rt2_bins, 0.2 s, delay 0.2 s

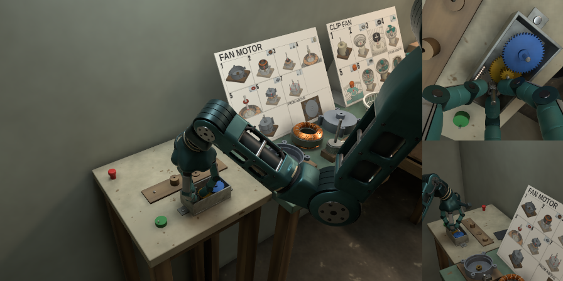R 435 153 46, 0 0 -100, -100 4 0, 14, tips 0 -16 152, 14 8 152, -12 7 152. Base. Camera -24 519 606, 61 -55 -57, -68 -74 -1

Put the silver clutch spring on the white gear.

0 128 128 138 128 128 128 228 128 128 128 128 128 128 128 128 128 128 128 128
